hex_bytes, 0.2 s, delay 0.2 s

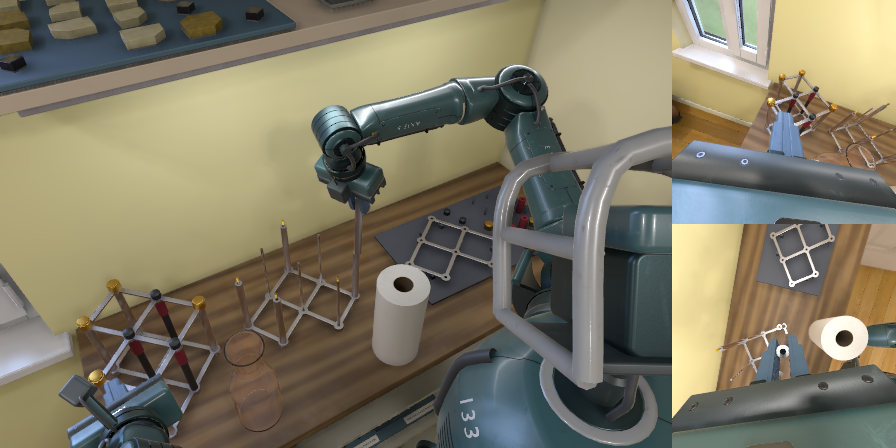R 37 579 663, 20 94 28, 82 0 -58, 13. L -300 589 304, -54 49 68, 78 -1 63, 0. Base. Camera 906, -1 69 73, 100 1 0

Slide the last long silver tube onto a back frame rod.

73C7F57FA800800800EE2800800800800800800FFF800800800
